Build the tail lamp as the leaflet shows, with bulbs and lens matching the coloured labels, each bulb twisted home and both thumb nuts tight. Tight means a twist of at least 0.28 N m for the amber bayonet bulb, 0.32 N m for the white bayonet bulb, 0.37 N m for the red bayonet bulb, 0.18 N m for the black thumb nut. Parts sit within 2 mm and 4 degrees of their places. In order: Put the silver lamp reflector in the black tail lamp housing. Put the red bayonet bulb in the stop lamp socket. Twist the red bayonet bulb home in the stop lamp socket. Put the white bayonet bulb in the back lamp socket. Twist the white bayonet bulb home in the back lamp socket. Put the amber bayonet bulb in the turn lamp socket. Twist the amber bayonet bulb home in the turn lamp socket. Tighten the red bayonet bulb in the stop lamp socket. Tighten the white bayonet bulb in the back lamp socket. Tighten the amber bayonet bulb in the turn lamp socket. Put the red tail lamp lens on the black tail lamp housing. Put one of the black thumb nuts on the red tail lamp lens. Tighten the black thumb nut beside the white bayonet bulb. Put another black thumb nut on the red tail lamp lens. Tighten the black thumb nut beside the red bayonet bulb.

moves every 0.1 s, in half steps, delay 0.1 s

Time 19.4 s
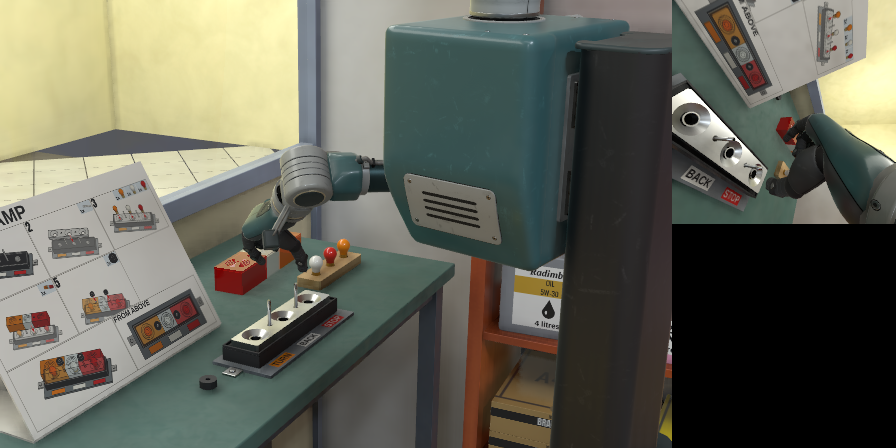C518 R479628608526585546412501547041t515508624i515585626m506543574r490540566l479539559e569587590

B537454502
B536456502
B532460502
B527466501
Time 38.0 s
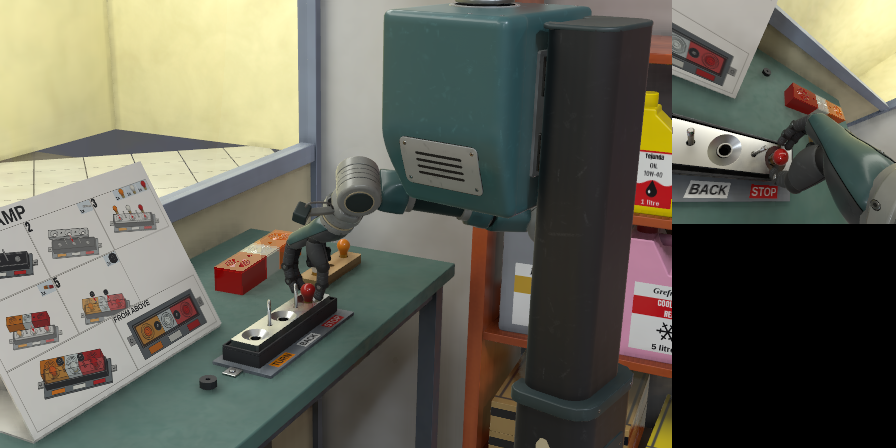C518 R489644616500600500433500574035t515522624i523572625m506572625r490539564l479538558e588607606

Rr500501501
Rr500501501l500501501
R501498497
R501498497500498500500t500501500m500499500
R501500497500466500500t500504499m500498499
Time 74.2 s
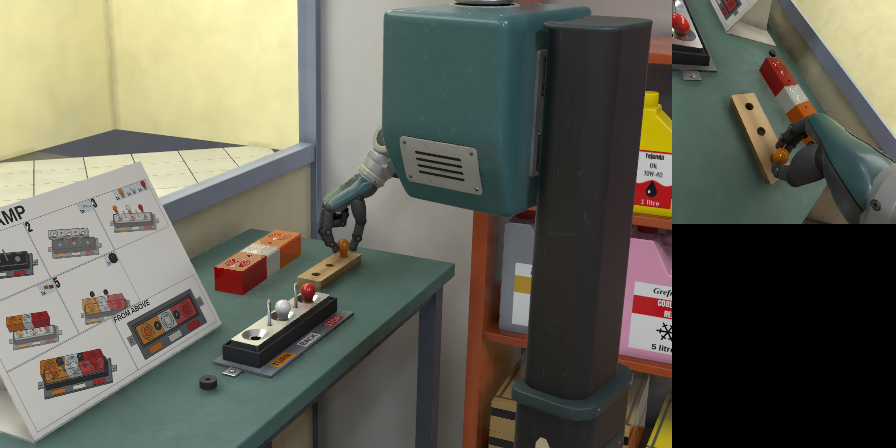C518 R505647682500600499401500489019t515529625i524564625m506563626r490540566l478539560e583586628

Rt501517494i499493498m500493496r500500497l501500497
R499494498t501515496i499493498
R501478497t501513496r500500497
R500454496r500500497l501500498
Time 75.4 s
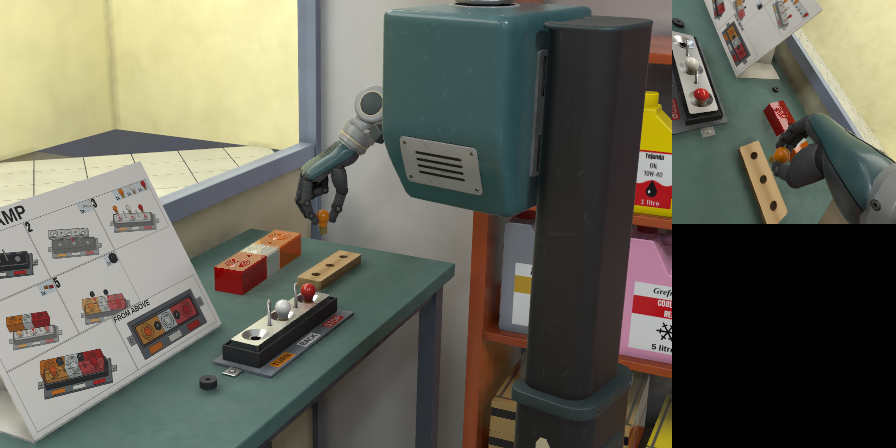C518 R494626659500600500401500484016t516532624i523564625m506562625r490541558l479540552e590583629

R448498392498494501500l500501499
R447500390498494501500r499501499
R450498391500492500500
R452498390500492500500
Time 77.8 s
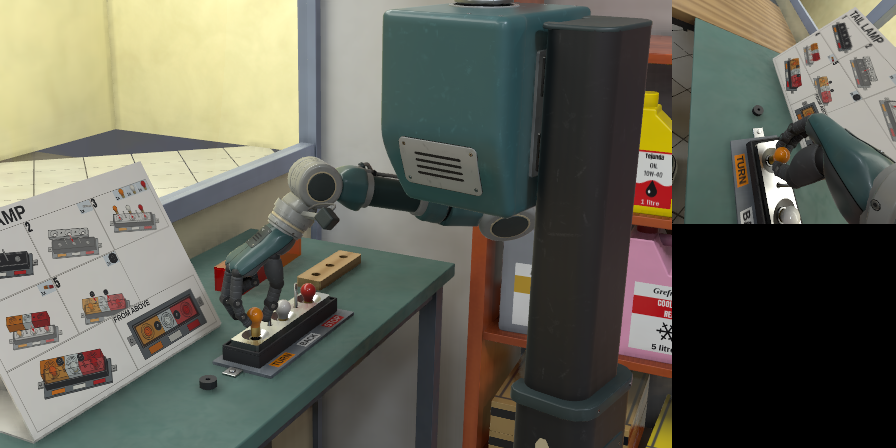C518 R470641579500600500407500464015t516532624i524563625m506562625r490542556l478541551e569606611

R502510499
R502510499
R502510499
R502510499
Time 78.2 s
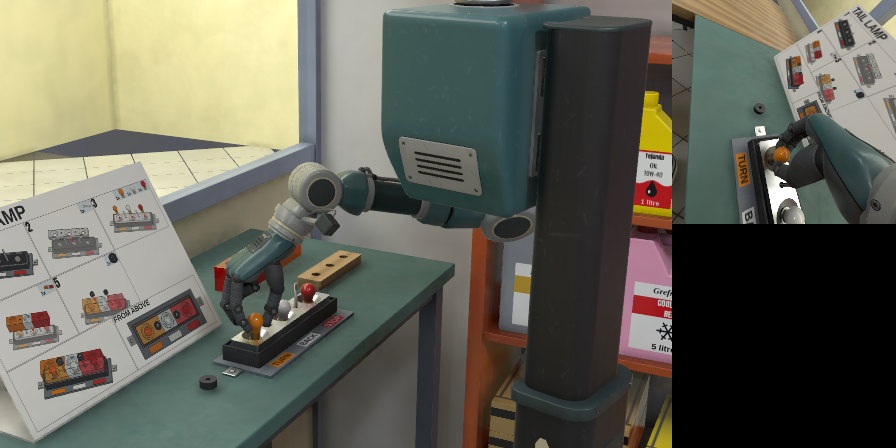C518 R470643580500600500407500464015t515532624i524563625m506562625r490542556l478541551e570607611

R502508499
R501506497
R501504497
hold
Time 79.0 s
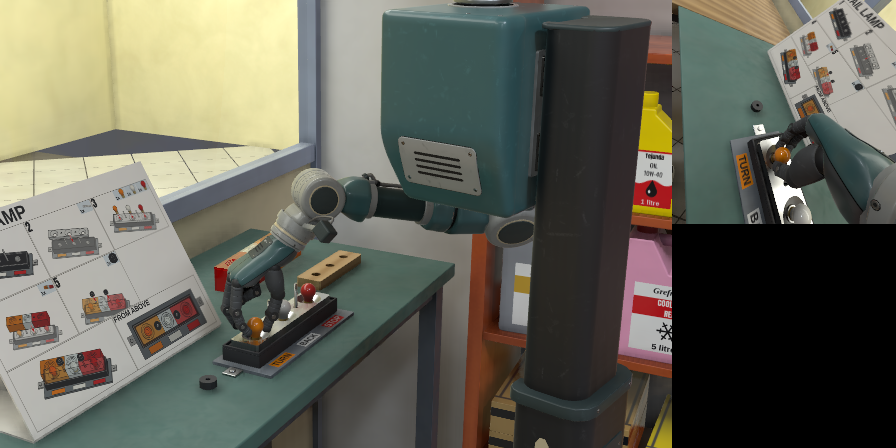C518 R470645580500600500402500478015t515532624i524563625m506562625r490542556l478541551e571608609

R501504493502598499500
R501502493502604499500
R499500494502604499500
R499500494502592499500e456524419
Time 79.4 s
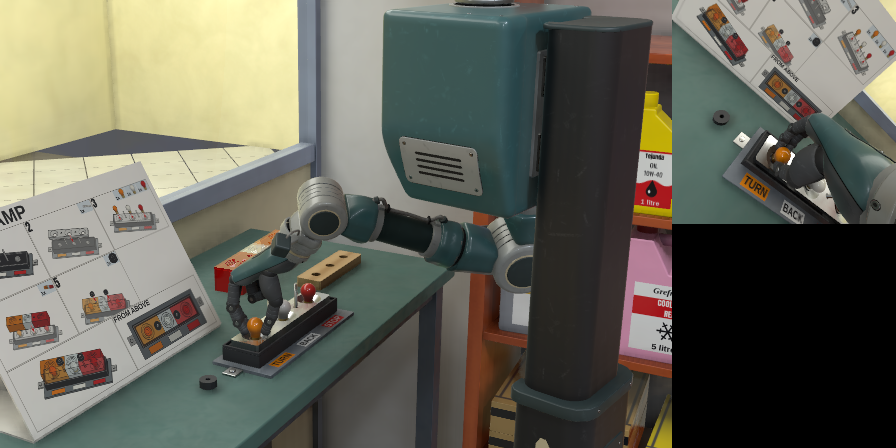C518 R470645579500600499412500548015t514533624i524562624m506563625r490542556l478541551e571619588

R500498496502572499500t502513496i499494498m500493497r500501500
R500494496502542499500t501504499i500498499m500497499e470504473
R499492498500508500500t500499500i500501500m499500500r500499500
R500492500500456500500t501498500i500501500m500500499r500499500
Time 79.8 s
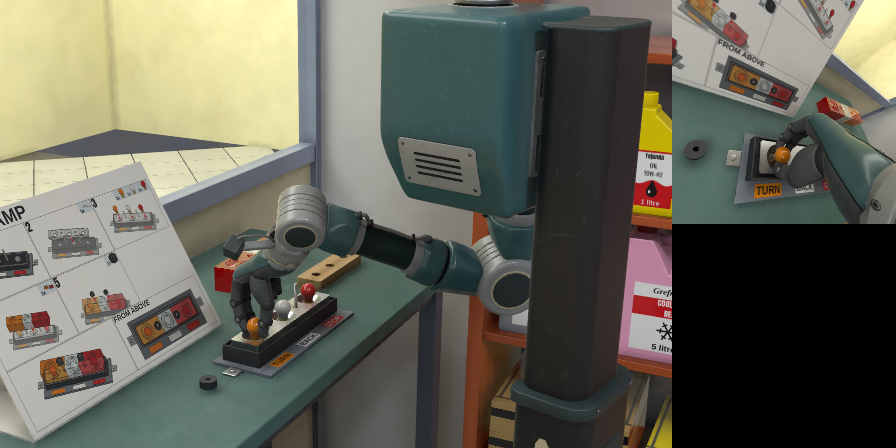C518 R470645579500600500440500580017t513532624i524563624m507564626r490543556l478541551e563623575

R500494500500414500500t501498500i500502500m500501500
R500496500500396500500t500498500i500502500m500502500
R499498498498392501500t500494500i500505500m500505500r500500501l500499501e531448624
R499498498498392501500t500494500i499506500m500505499r500498503l501498503
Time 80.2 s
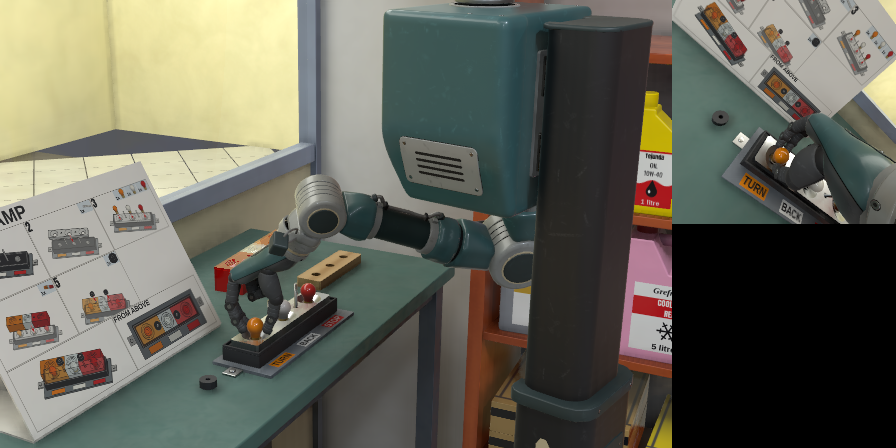C518 R470644579501600500405501530022t514529624i524566625m506566626r490542556l478541551e570618590

R500498500498400501500t501495500i499504501m500504500r500499506l501498505
R500498500496436502500t501498500i500501500l501499503
Ri500499500r500500503l500500502
Rr500500502l500500502
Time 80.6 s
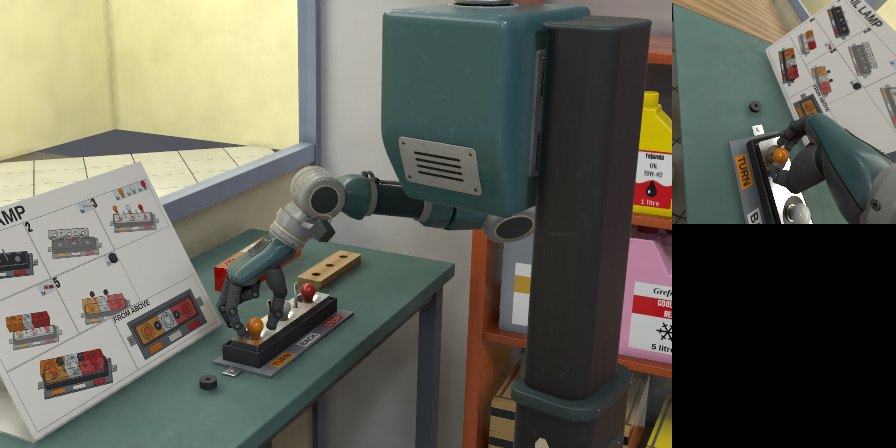C518 R470644580500600500404500473032t515523624i524570625m506571625r490540562l479539555e570607611

R501498497r500500502
Rt500502501i500499501m500497500r500500504l501500504
Rt500504501i500497501m500495500r500500503
R499500498t500505500i500496500m500495500
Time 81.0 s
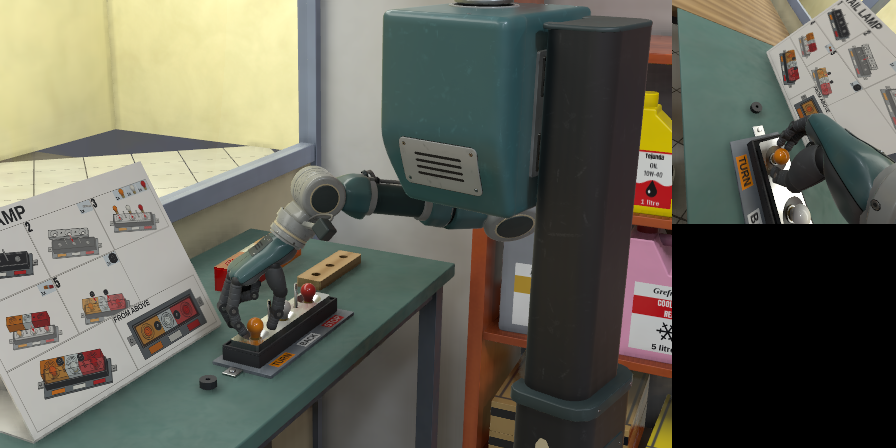C518 R470644579500600499404500473031t515524625i524570625m506569626r490540565l479539559e571607611

Rt500506500i500494500m500495500
Rt500506500i500494500m500495500
Rt500505500i500495500m500495500
Rt500502499i500498499m500499499
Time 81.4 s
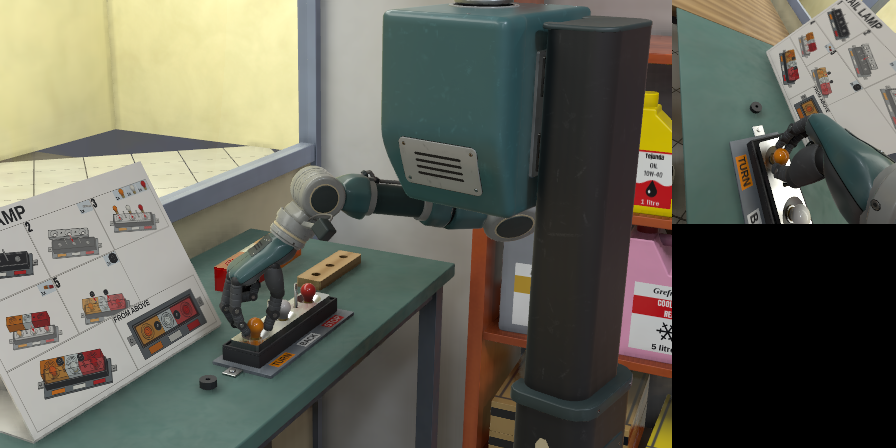C518 R470644579500600499404500473020t515529625i524564626m506564626r490540566l479539560e570607611

Rt502518494i498491497m500492496r500500498l500500498
Rt504534485i497484494m499484492r500500497
Rt506544476i496478491m499478489l500500497
Rt506542477r500500497l501500497
Rt506542477i497478490r500500497
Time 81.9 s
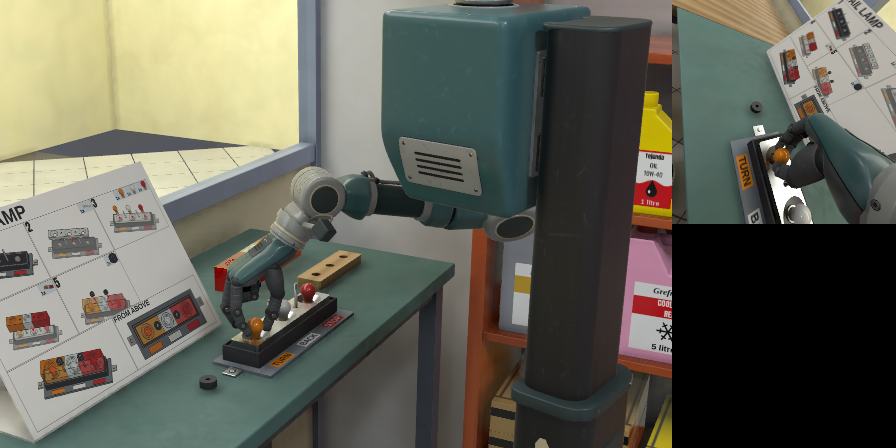C518 R470644580500600499404500473015t515532624i523562625m506563625r490540564l479539558e571607611

Rl501501498
Rr500500497l500500498
R500496496500504500500
R499496494500516500500i496479491r500501497l500500498
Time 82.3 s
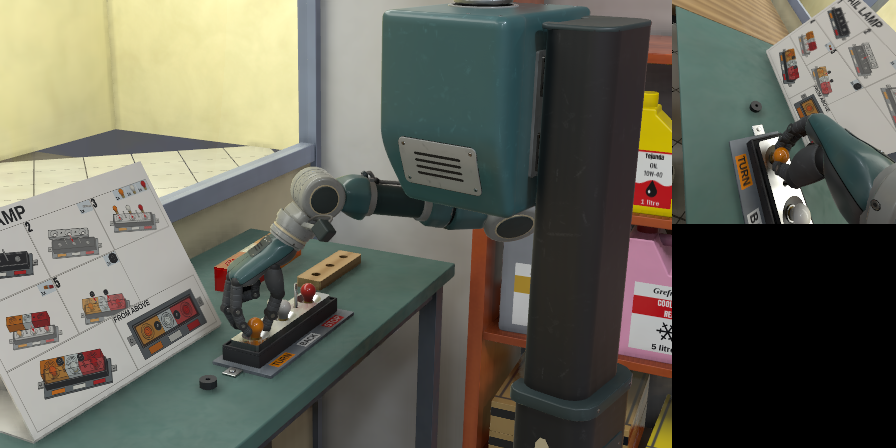C518 R470644580500600499404500473015t515532624i525562625m509563625r490540561l479540555e571607611

R499496494500530500500
R501496493500536500500
R500496491502538499500t508542477i493481492m495477488r500501498l500501498
R498496492502540499500
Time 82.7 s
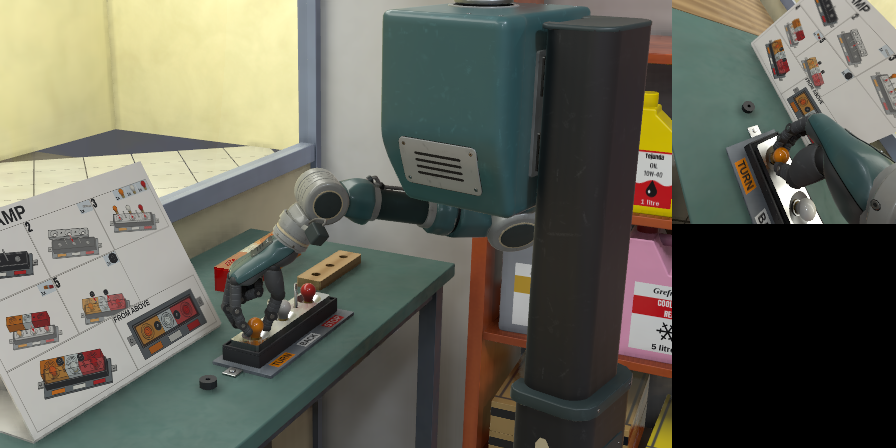C518 R470644580500600499400500491014t512533624i527560624m510563625r490541558l479540553e572610606

R499496494501540502500t512542477
R498496496501540502500i497480491m499477488r499501499l500501499
R496496497502540499500
R496494497502540499500
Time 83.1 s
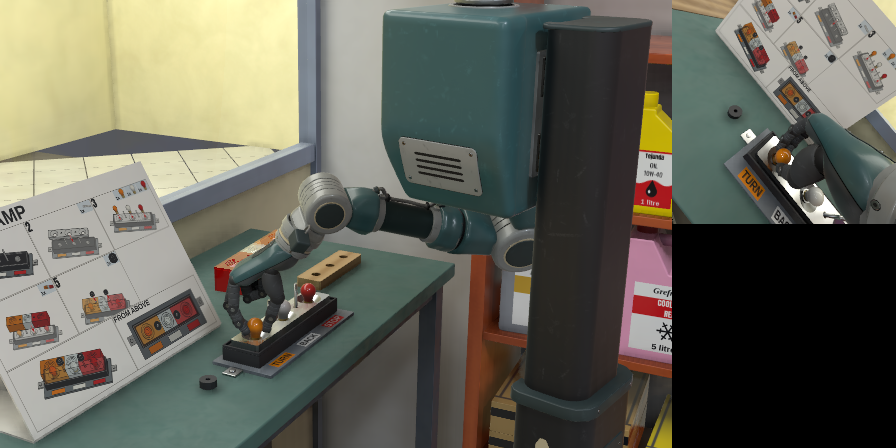C518 R470645579499600499402500520015t509533623i522561625m505563625r490542556l478541551e572615597

R498494496502538499500t516542477r500501500
R498494496500530500500
R498494496500520500500
R498494496502516499500t518542476i497482492m498476487
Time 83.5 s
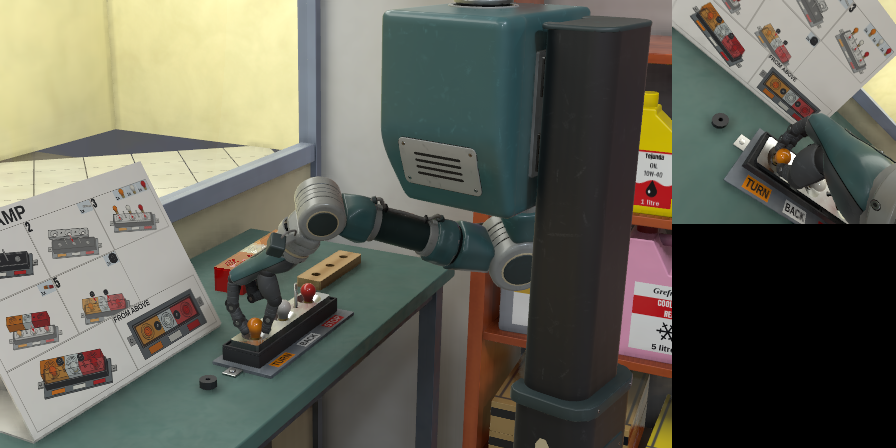C518 R470645579500600499410500544014t508533623i524559624m507564625r490543556l478542551e570619589

R498494496502514499500
R498494496500514500500
R496492497500514500500t519541477i495481492m503481490
R495492496502516499500i495480491
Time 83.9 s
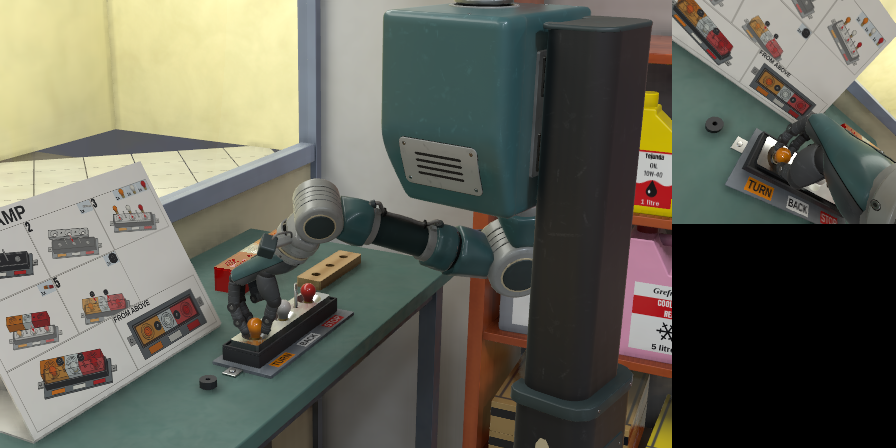C518 R470645579500600499415500553011t509534623i525560625m501561624r490543556l478542551e569620585

R495492496503514501500
R495492496501514502500i496478490m500479488
R495492494500514500500
R492492493500514500500e484502490
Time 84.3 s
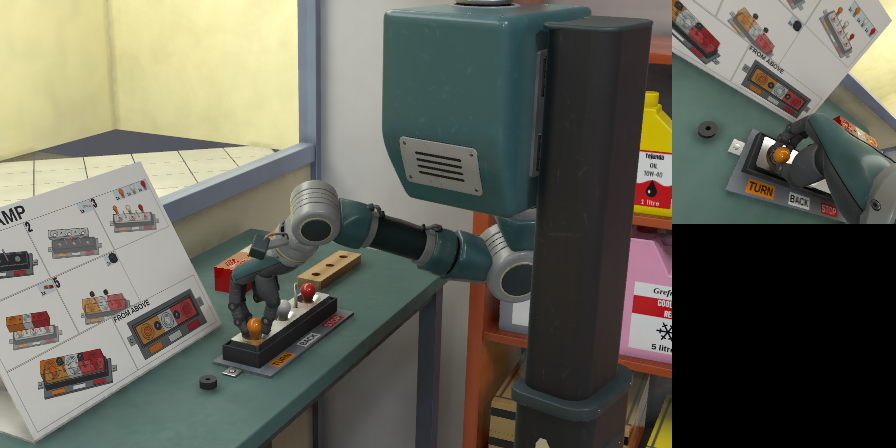C518 R471645580500600500421500561011t511534623i528559625m507562625r490543556l478542551e567621582

R489492488501512502500t516541476i488480490m494477487
hold
R492492489t518541475
hold
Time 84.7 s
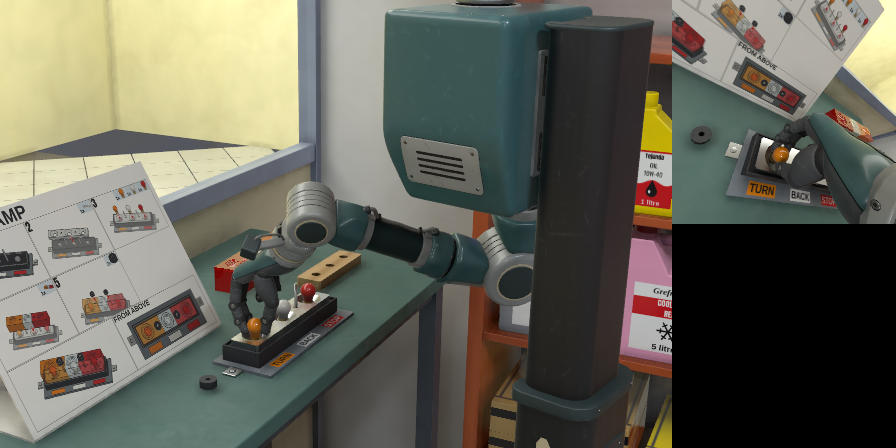C518 R471645580501600500426500568011t510534623i529558624m508562625r490543556l478542551e566622580

Rm498478488
R501500497500500500500
hold
Ri492477488m501481489
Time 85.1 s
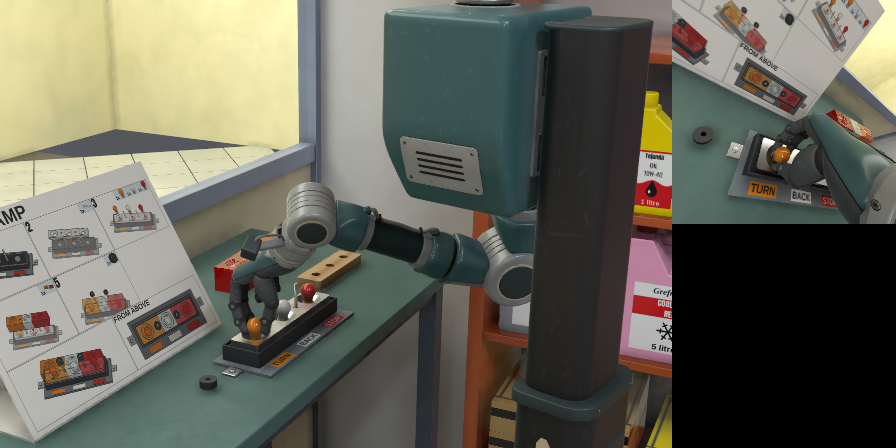C518 R471645579500600500426500567010t510535623i528559625m504560624r490543556l478542551e566622581

hold
R499500498500500500500
hold
hold
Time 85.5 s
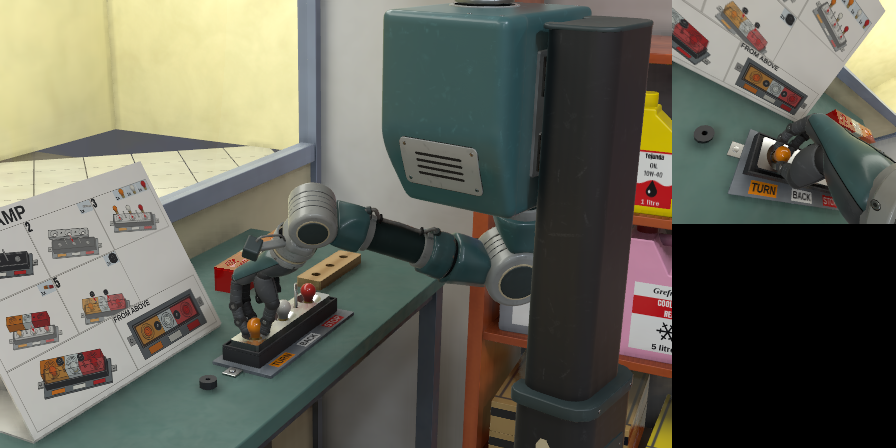C518 R471645579500600500425500567010t511535623i526561625m503560624r490543556l478542551e567622581

Rt519539477i494474487m502482490
R499500498500500500500
hold
Ri496475488m505485492
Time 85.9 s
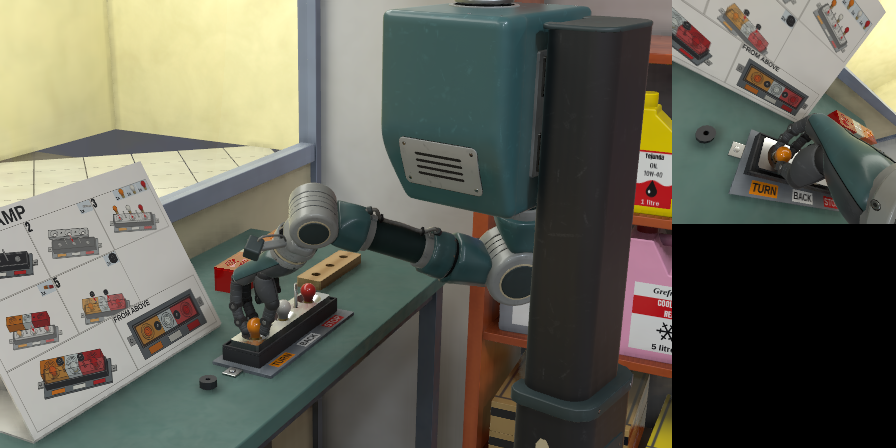C518 R470645579499600499425500566010t510535623i524561625m500559624r490543556l478542551e567621581

Ri497476489
Ri496475488
Rm504483491
Ri500473488m503486492
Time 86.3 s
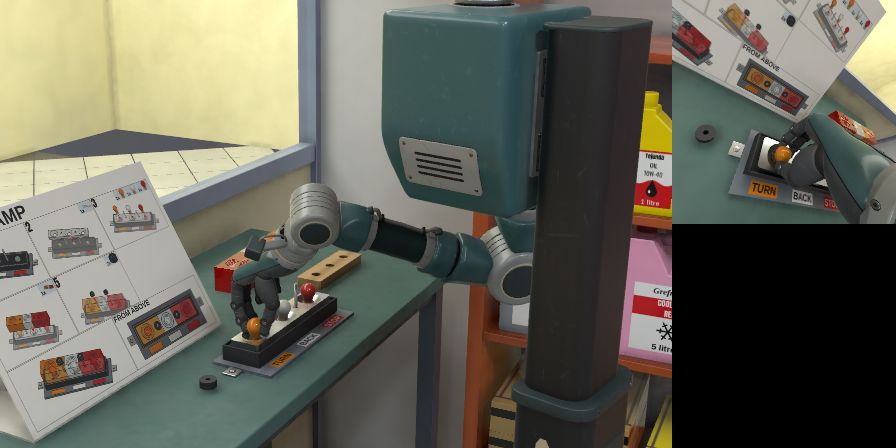C518 R471645579499600499425500566011t513535623i519564625m502558623r490543556l478542551e568621581

Rt515539477i496470486m502490494
Rt512534482i494474488m502494496
R491494491500498500500t505515495i494488496m500498499
R488488490500494500500t499500500i501500500m499501500
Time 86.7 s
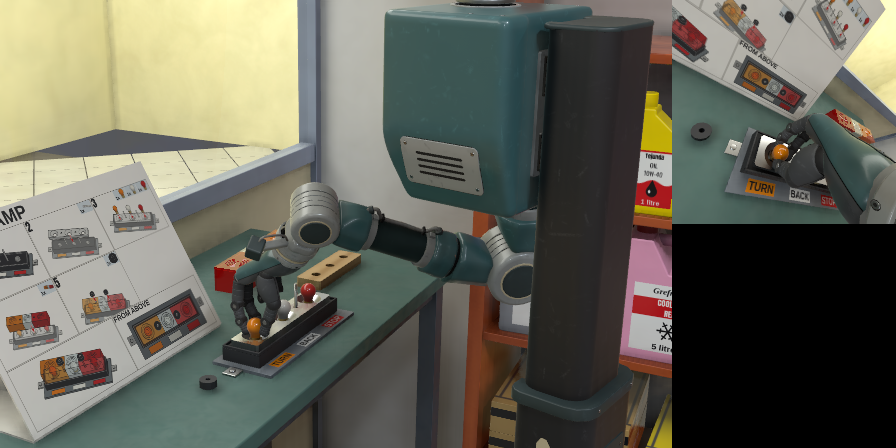C518 R472645580500600500425500566008t517535623i524564626m504553621r490543556l478542551e567621581

R487486489499490503500t499499500i505500500m499501500
R487488489499490503500t500499499i502501500m499502500
R490490489499492503500t501500499i501502500m500503500
R490490489499494503500t501497499i501504499m500506500
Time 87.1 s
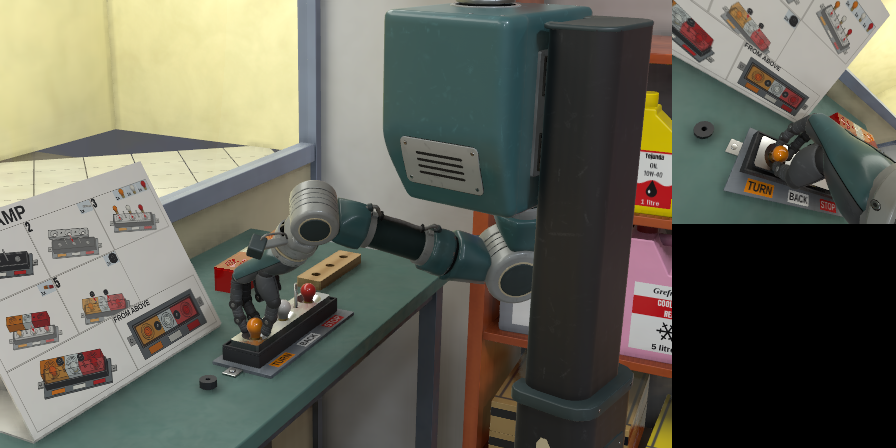C518 R471645580501600500422501563013t515532624i524566626m503554622r490543556l478542551e567621583

Rt501491500i500508499m500515501r500500503l500499501
R493494490500496500500t501491501i499505500m503515501r500497506l501498505
Rt500492501i499502500m504514501r500499504l500499504
Rt499498501i499499500m504505501r500497504l501499506
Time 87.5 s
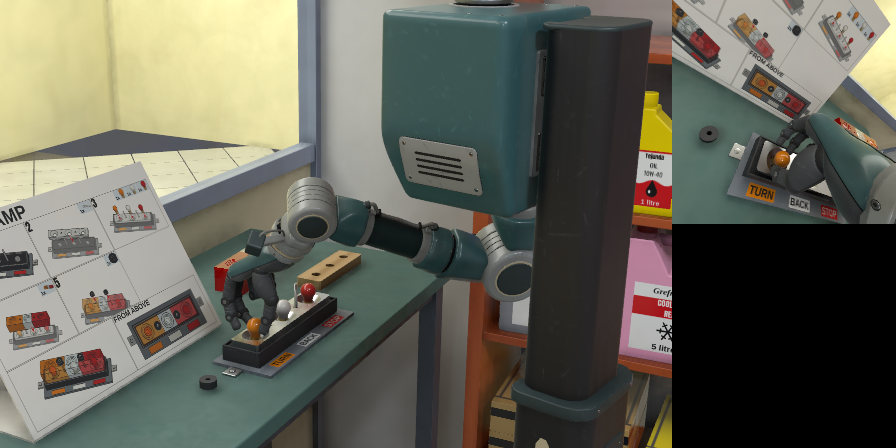C518 R469644579500600500420500560032t516524623i525573625m503568624r490542559l478540552e566621583

R504500500m502499501r500498503
Rr500498503l501499504
R501494497t500501500r500500502l500500502
R501474497t500501500
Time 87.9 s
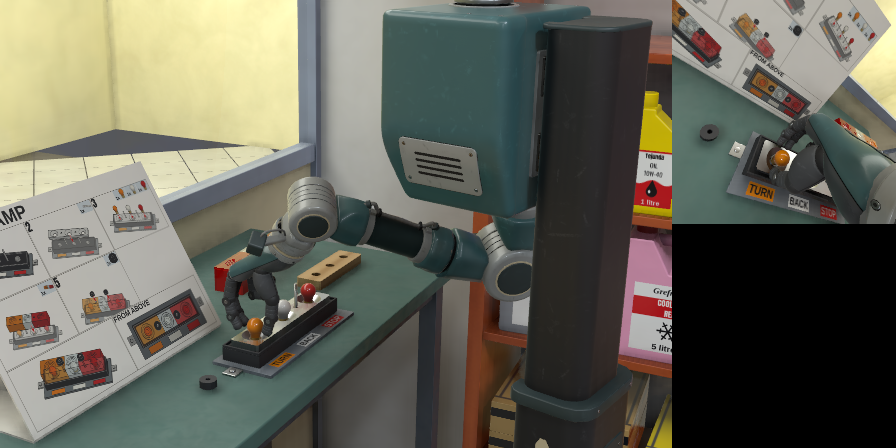C518 R470644579500600500420500560036t515521624i524572625m507572625r490539564l479539558e566621583

R502454504500496500500r500501501l500500501
R510440520500484500500r500501501
R525444543500468500500r500501501
R541466571500448500500
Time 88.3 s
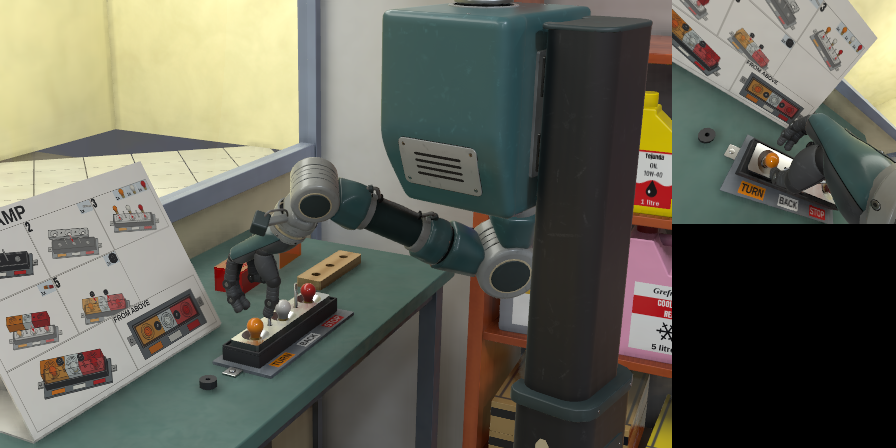C518 R471635581500600500417500556035t515522624i524572625m507572625r490540565l478539560e565620587

R551488589500434500500
R554498596498430501500
R553502594498430501500
R551508589498434501500
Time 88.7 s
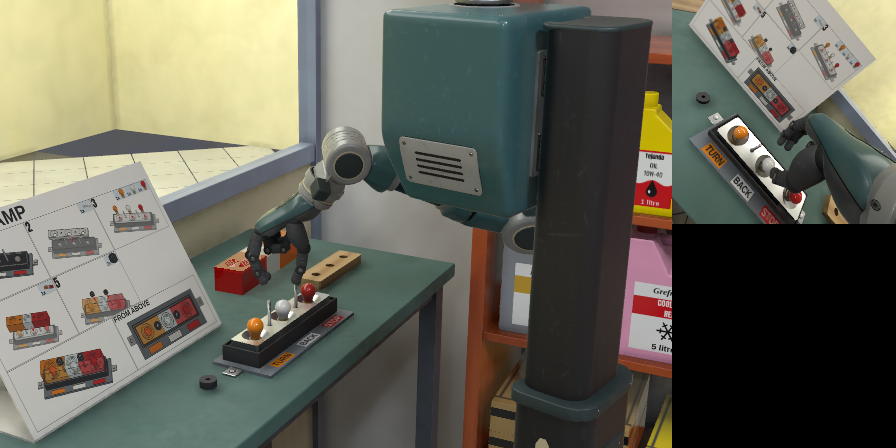C518 R481631599501600500401501514035t515522624i524572625m507572625r490540566l478539560e582607608

R541522574498446501500
R525546548498466501500
R513560520500484500500
R505552504
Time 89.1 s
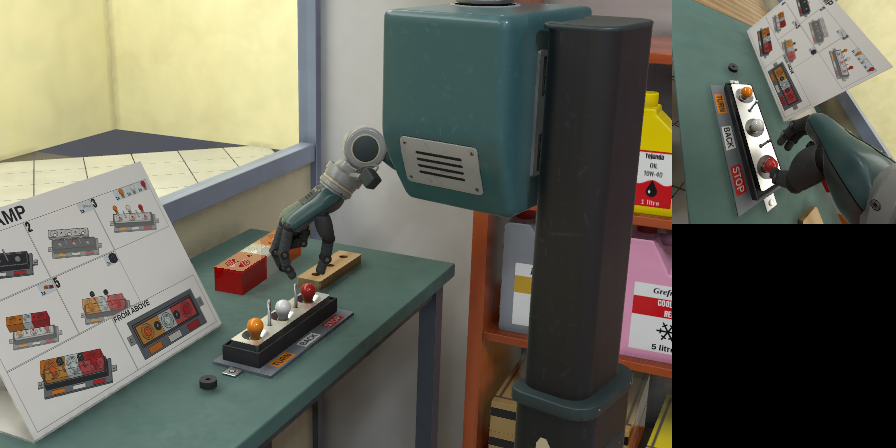C518 R489636615500600500403500474035t515522624i524572625m507571625r490540566l478539560e592594620

R502534499
R501516497500500500500
hold
hold
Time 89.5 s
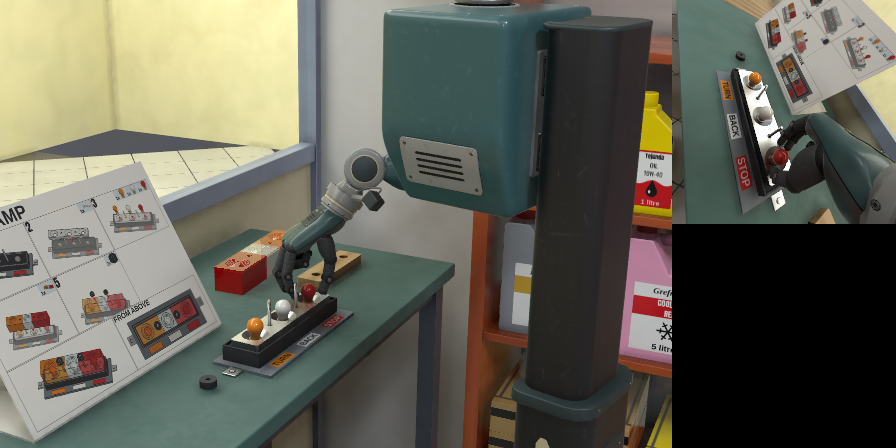C518 R489644615500600500404500472035t515522624i524572625m507571625r490540566l478539560e593595618

Rt500502500i500499500m500498500
R502498499t500505500i500495500m500495500
hold
Rt500505500i500495500m500495500
R500500496500502500500t500505500i500495500m500495500
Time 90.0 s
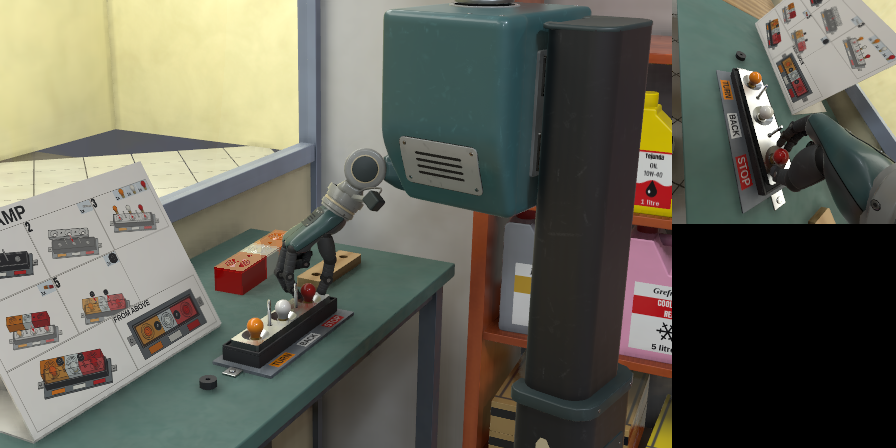C518 R490644616500600500404500472027t515526624i524568625m507568625r490540566l478539560e593595618

R500500496500506500500i500495500m500495500
R500498496500518500500t500502500i500495500m500495500
R500498496500528500500t500499500i500495500m500500499
R502500495500534500500t502517495i499493498m499492497r500500499l501500499
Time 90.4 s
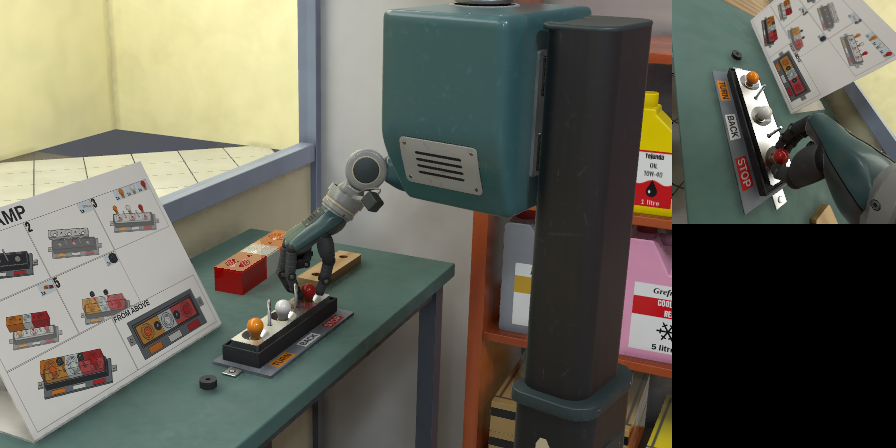C518 R489644615500600499402500478020t515528625i524563626m507564626r490540566l478539560e594596617

R502500495502538499500t504534486i497486494m499484492r500500497l501500497
R500498496502540499500t505536483i497485493m499482491
R498496496503540501500t506533485i497486494r500500497
R496496497503538501500t508536483i497485494m498479490r500500497l501500497
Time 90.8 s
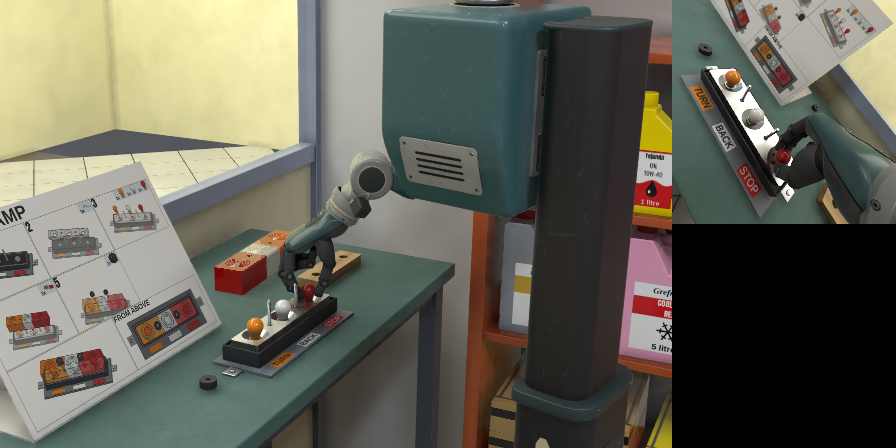C518 R490644615500600499400500506015t512532624i523560625m507564625r490540563l479539557e595600612

R496496497500538500500t511539480i497484493m497477489
R497496499500540500500t513541478i497483493m497476488r500500497
R497494499502540499500r500501497l500500498
R497494499502540499500t515541478m495475487l500500498
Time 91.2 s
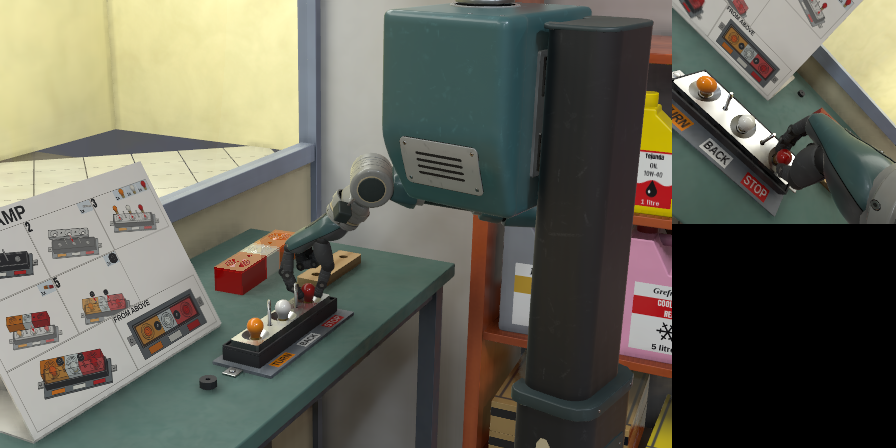C518 R489645615500600499406500534014t508532623i523558624m510564625r490540560l479539555e594606604

R497494499502540499500t517541478r500501498l500500498
R498494501502540499500t520541477i498487494m495474486r500501498l500501498
R497492504502538499500
R497492504502524499500t523540477m501475486
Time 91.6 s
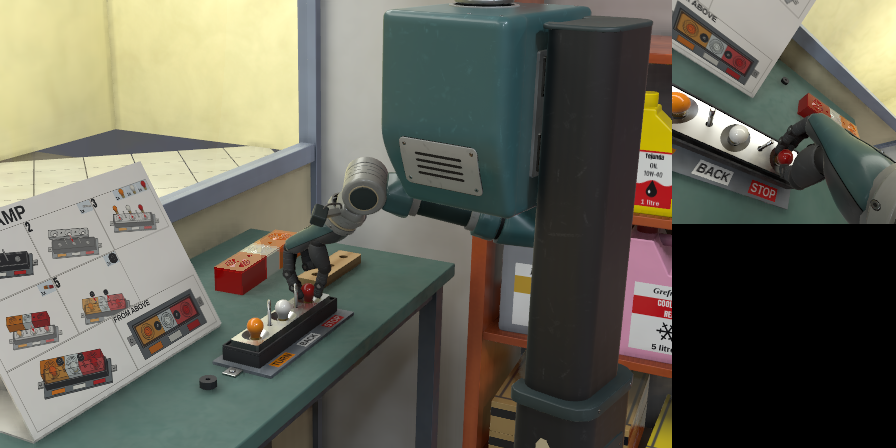C518 R489645614500600499420500559011t504534622i523556623m504564625r490541558l479540552e590613596

R498492501502510499500t524540477r499501499l500501499
hold
hold
R499500498500500500500t524539477i496486493r500501499l500501500
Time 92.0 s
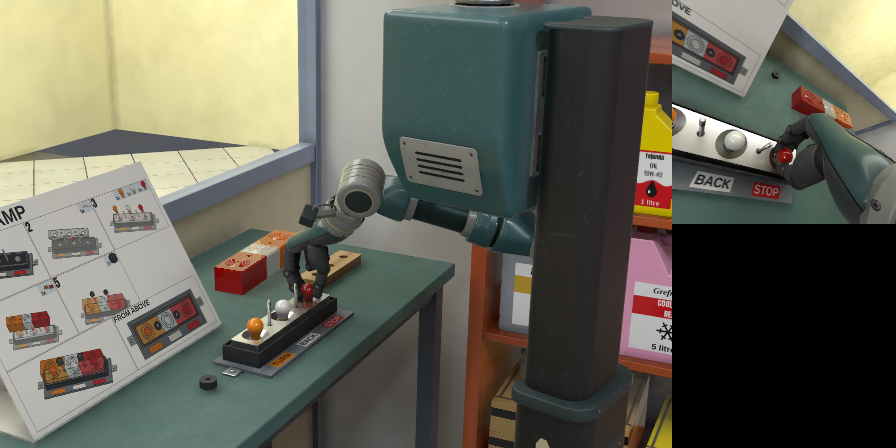C518 R489645614500600499426501568010t505535622i525556623m503564625r490542556l478541551e589615593

hold
R499498498
hold
R499500498500500500500t523538478i495485493
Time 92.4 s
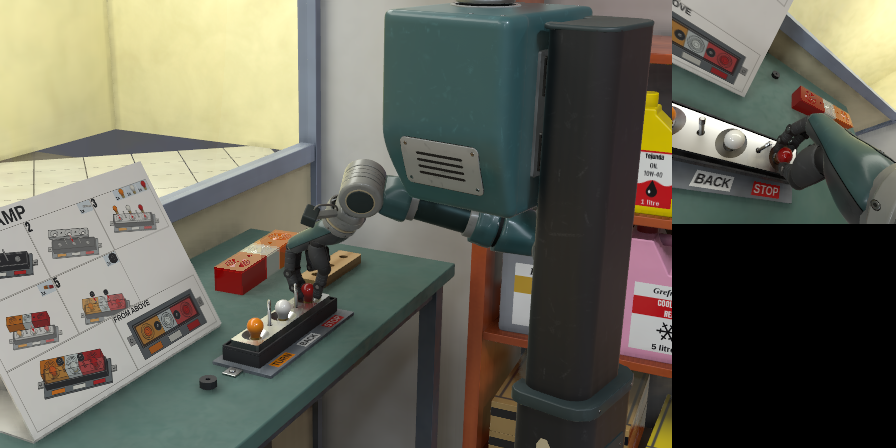C518 R490645614499600499426500567009t506535622i526556623m503564625r490543556l478542551e589615593

hold
hold
Ri494484492
Rt521538479
R497496499501498497500t512519494i497492497m501488495
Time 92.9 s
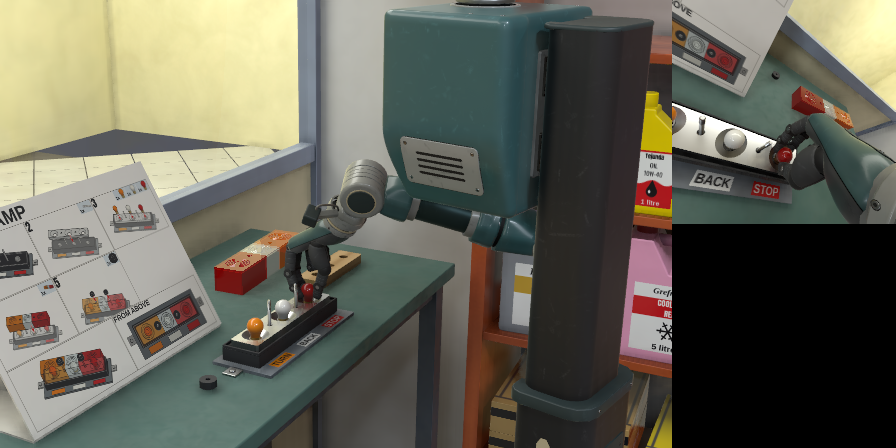C518 R490645614499600499426500567010t507535622i525556623m503564625r490543556l478542551e590614593

R499490503503494496500t491499499i503500500m501500500
R504488498501490497500t485485505i505501501m500504501
R504492500502488499500t486485503i503502500m500504500
R508498503501490497500t487488502i502503500m500503500
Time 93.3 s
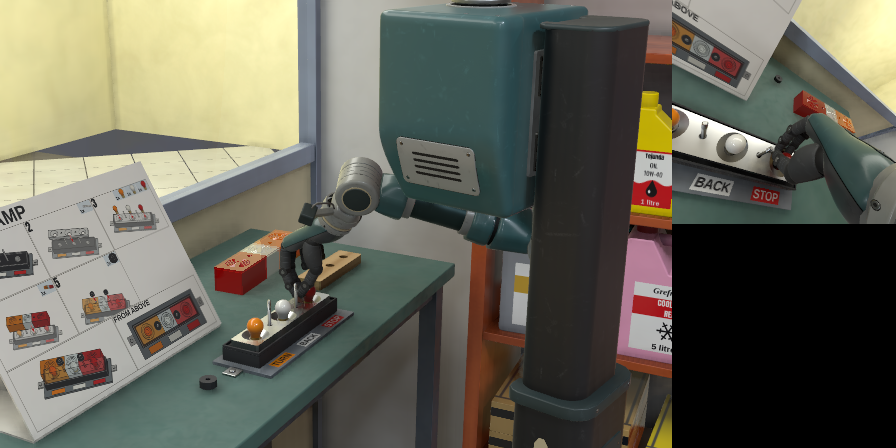C518 R487644614499600499423500564002t523543620i525557624m503564625r490543556l478542551e588614594

R508504503501494497500t489490501i501504500m500503500
Rt488484501i500510501m501509500r500499502l500500502
Rt492486501i499510501m502508500r500498506l501498505
R498502496t498489501i498509501m503504500r500499504l500498503
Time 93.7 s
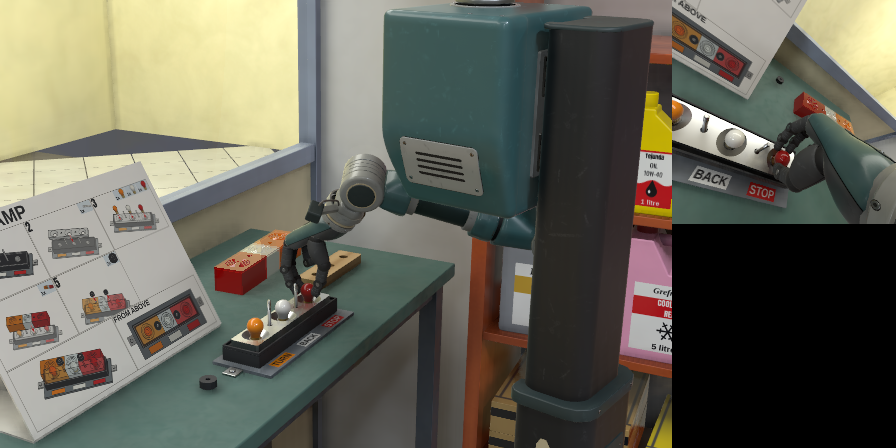C518 R489643615500600500421500561022t511528623i526562624m503569625r490543556l478542551e590613596

Rt505498501m502499500r500498506l501498505
R500498496500498500500t506503501r500499505l500500503
hold
R501494497t502503500l500500502
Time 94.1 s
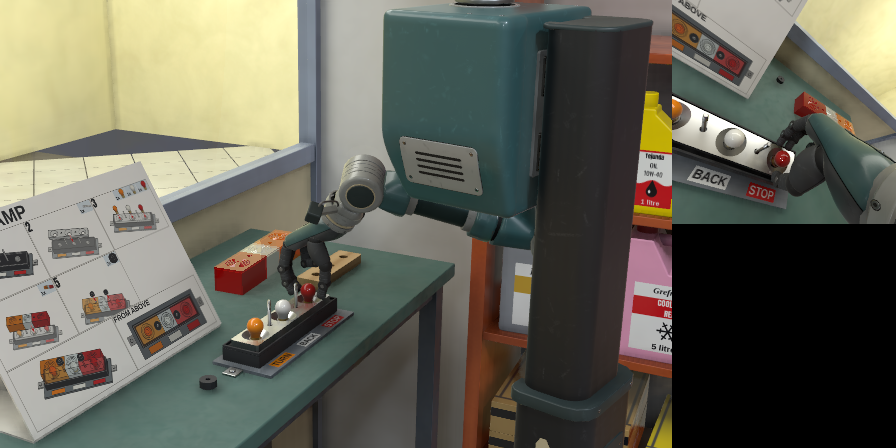C518 R489644615500600500420500560036t512520624i524570625m506572625r490540563l478539557e589613596

R501480497t501501500i499501501r500500502
R499460494500496500500r500500501
R493446486500480500500t501500500l501500501
R485446472500458500500
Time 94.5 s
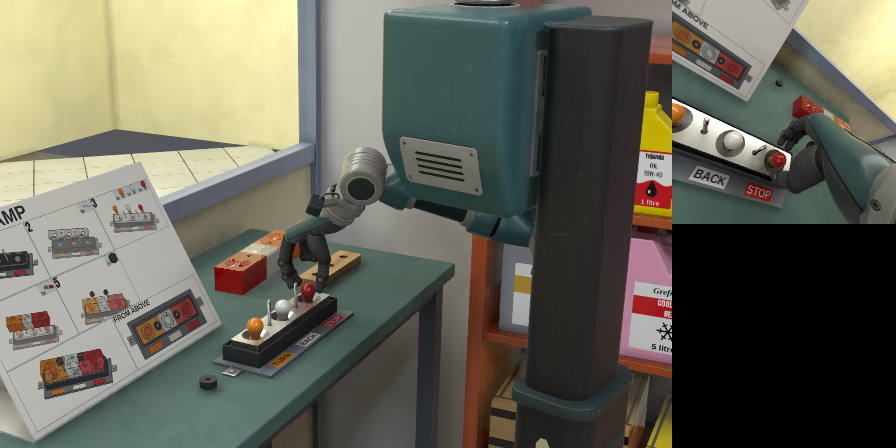C518 R489639615500600500419500559034t514522624i524571626m506572625r490540566l478539559e589612597

R479466455500436500500
R473488444500418500500
R471502441500412500500
R471514445500418500500
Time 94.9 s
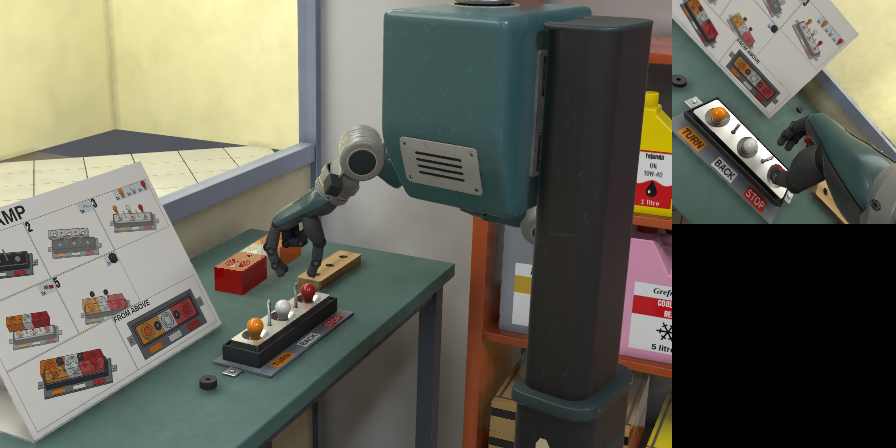C518 R484632606500600500402500518034t515522624i523571626m506572625r490540566l479540559e587607608

R479536459499442503500
R489554474498466501500
R497554486498486501500
R499538494
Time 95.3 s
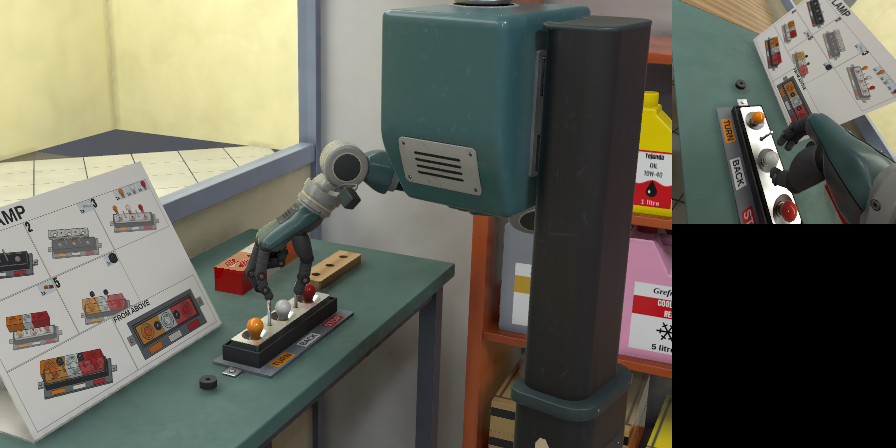C518 R480639598500600501404500474034t515522624i523571626m506572625r490540566l479540559e582604612

R501518497
R501504497500500500500
R499500498
hold
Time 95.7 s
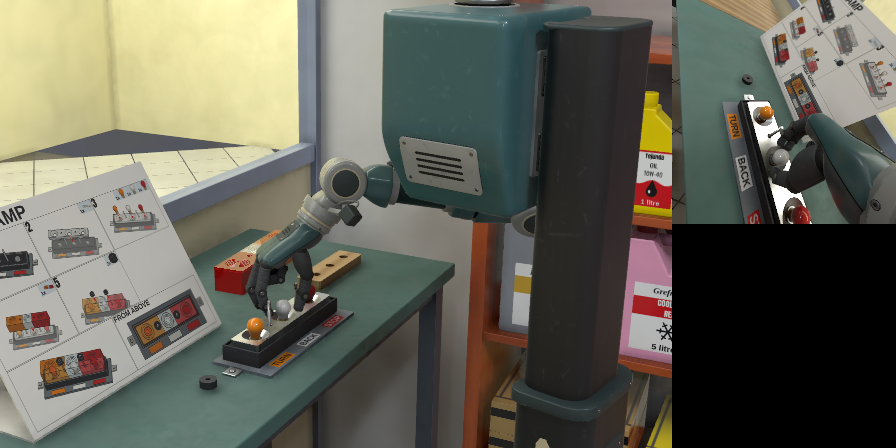C518 R480644597500600500404500472034t515522624i523571626m506572625r490540566l479540559e583605611

Rt500503500i500495500m500497500
R501498497t500505500i500493500m500495500
R501498497499498498500
Rt500504500i500493499m500495500
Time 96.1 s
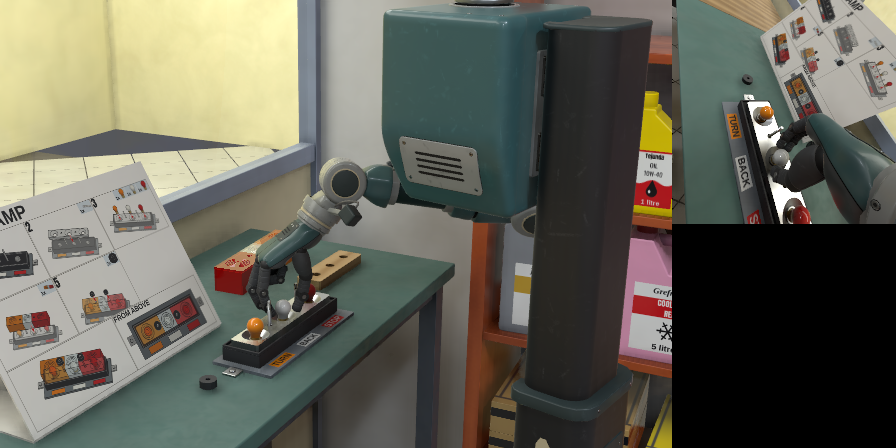C518 R480644597500600500404500472027t515526624i523566626m506568625r490540566l479540559e583605611

R500500496500500500500t500504500i500493499m501495500
R500500496500504500500t500504500i500494500m501495500
R501498497500508500500t500499500i500501500m500495500
R501498497500518500500t501510497i499496498m499496498
